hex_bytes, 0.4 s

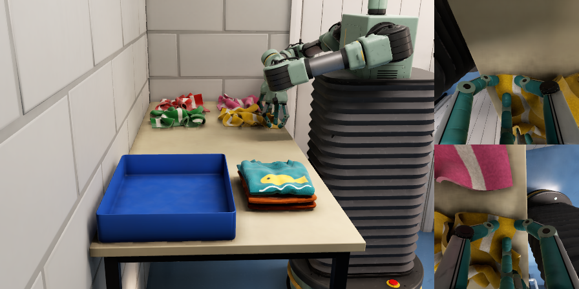R 237 489 1923, -1 100 0, 82 0 -58, 31, tips 0 -23 147, 20 12 147, -20 12 146. L 242 489 1758, -1 100 0, -94 -1 -33, 32, tips 0 24 147, 20 -12 147, -21 -12 146. Base. Camera 506, 0 31 95, 100 -1 0

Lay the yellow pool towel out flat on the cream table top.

8008008008037FD7F3CB680083B7FF7CE7DC80883F7D9801800800800800800800CF38007BB7FD7CA82D8028408267F7800800800
